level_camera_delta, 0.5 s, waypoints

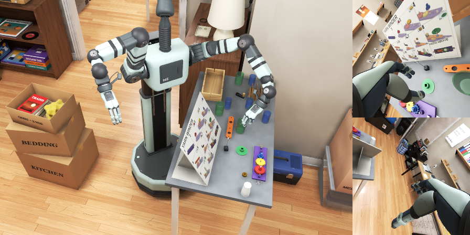R -261 976 992, 0 100 0, 46 0 -89, 81, tips 13 -10 103, 18 89 104, 3 90 105, -11 90 102. L 411 1210 1176, 1 100 0, 81 -1 59, 45, tips 13 -10 104, 20 -68 105, 5 -68 105, -9 -34 55. Base. Camera 1382, 1 71 71, 100 -1 0

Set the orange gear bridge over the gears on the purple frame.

R500499500500500500500 L440570520500567500501t500500500m500500500r500500499 B500500500
